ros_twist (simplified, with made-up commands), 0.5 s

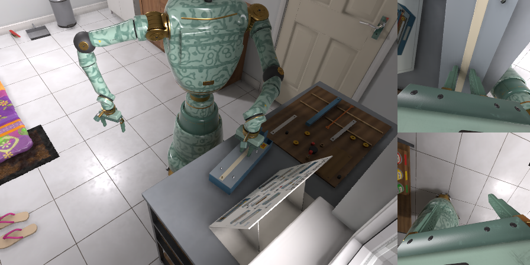R 103 -523 682, 0 0 -100, -56 -83 0, 110. L 570 57 873, 0 0 -100, -81 -58 0, 27. Base. Camera 1238 -353 1798, -65 19 -73, 24 97 3

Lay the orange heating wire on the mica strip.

right_twist: {linear: {x: 0.000, y: 0.000, z: 0.000}, angular: {x: 0.00, y: 0.00, z: 0.00}}
right_gripper: {position: 0.110}
left_twist: {linear: {x: -0.036, y: 0.156, z: 0.093}, angular: {x: 0.00, y: -0.01, z: 0.51}}
left_gripper: {position: 0.027}
cmd_vel: {linear: {x: 0.000, y: 0.000}, angular: {z: 0.000}}
